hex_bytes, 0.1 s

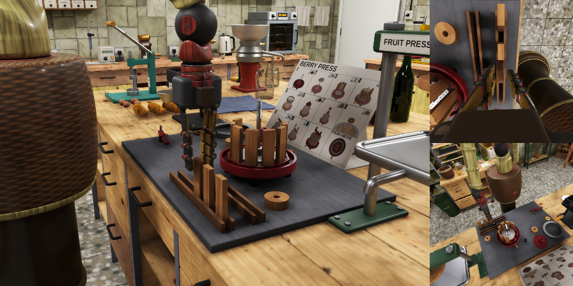R -37 291 782, 0 100 0, -88 0 -48, 28. Base. Camera 1234, 0 31 95, 100 0 0

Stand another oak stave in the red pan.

8008008007FA7FA800FFD800800800
